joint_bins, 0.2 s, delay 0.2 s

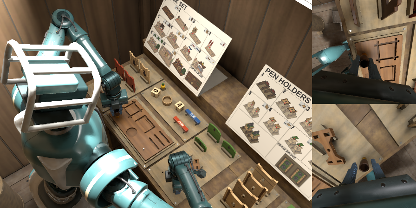R joints 89 78 -112 141 71 -76 -79, 272 -275 40, 0 0 -100, -59 -81 0, 42. L joints 109 40 -126 133 -94 62 150, 307 147 60, -1 -1 -100, 87 -49 0, 24. Torso joints 370. Base. Camera -95 -573 1191, 40 45 -80, 74 -67 -1

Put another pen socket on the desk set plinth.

128 128 128 128 128 128 128 1 128 128 128 128 128 128 128 4 128 128 128 128
